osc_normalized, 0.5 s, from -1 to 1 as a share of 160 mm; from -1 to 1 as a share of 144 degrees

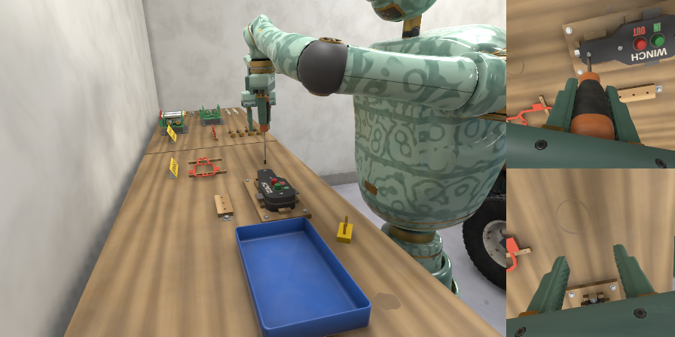R 400 -315 148, 0 0 -100, -100 -2 0, 50. L 429 -115 217, -1 -5 -100, 42 91 -5, 29. Base. Camera 611 670 375, -17 -92 -35, -98 20 -5

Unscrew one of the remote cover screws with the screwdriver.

[0.000, 0.000, 0.000, 0.000, 0.000, 0.000, 0.10, 0.014, -0.050, -0.017, 0.019, -0.006, -0.278, 1.00, 0.000, 0.000, 0.000]
